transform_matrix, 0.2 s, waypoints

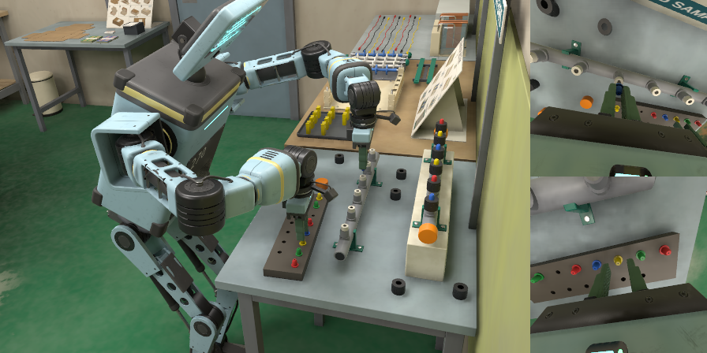R 450 -172 66, 0 0 -100, 5 -100 0, 30. L 564 84 143, 1 0 -100, 5 -100 0, 11. Base. Camera 773 -1207 855, -32 81 -49, 94 33 -8
right matrix: 0.999 0.047 0.003 0.450 0.047 -0.999 -0.004 -0.172 0.002 0.004 -1.000 0.066; gripper: 0.030
left matrix: 0.999 0.051 0.007 0.564 0.051 -0.999 0.004 0.084 0.007 -0.004 -1.000 0.143; gripper: 0.011
base: 0.000 0.000 0.000

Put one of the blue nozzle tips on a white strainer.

right matrix: 0.999 0.046 -0.003 0.450 0.046 -0.999 0.000 -0.171 -0.003 0.000 -1.000 0.056
left matrix: 0.999 0.052 -0.003 0.564 0.052 -0.999 -0.002 0.083 -0.003 0.002 -1.000 0.135; gripper: 0.009
